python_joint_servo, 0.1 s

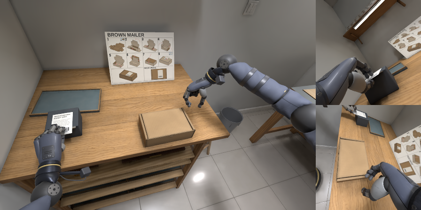R joints 85 27 -76 57 96 -77 -24, 654 -149 958, -23 -9 -97, 56 80 -21, 31, tips 15 24 125, 24 70 125, 6 69 125, -10 40 66, -21 39 60. L joints 37 68 -64 94 -63 -39 137, 647 417 911, 85 4 -53, -53 -2 -85, 9, tips 16 -33 124, 24 -56 126, 6 -57 125, -10 -40 66, -21 -39 60. Torso joints 655. Base. Camera 229 212 1437, 66 -28 -70, -29 -95 11
right.servo_j([1.479, 0.466, -1.327, 0.994, 1.682, -1.351, -0.411])
right.gripper.move(0.031)
right.move_thumb(0.015, 0.024, 0.125)
right.move_index(0.024, 0.070, 0.125)
right.move_middle(0.006, 0.069, 0.125)
right.move_ring(-0.010, 0.040, 0.066)
right.move_little(-0.021, 0.039, 0.060)
left.servo_j([0.647, 1.192, -1.117, 1.633, -1.096, -0.673, 2.391])
left.gripper.move(0.009)
left.move_thumb(0.016, -0.033, 0.124)
left.move_index(0.024, -0.056, 0.126)
left.move_middle(0.006, -0.057, 0.125)
left.move_ring(-0.010, -0.040, 0.066)
left.move_little(-0.021, -0.039, 0.060)
torso.move(0.655)
base.move(0.000, 0.000, 0.000)

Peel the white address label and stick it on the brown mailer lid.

right.move_thumb(0.015, 0.023, 0.125)
right.move_little(-0.021, 0.039, 0.059)
left.gripper.move(0.001)
left.move_thumb(0.015, -0.037, 0.124)
left.move_index(0.024, -0.051, 0.126)
left.move_middle(0.006, -0.052, 0.125)
left.move_ring(-0.010, -0.041, 0.065)
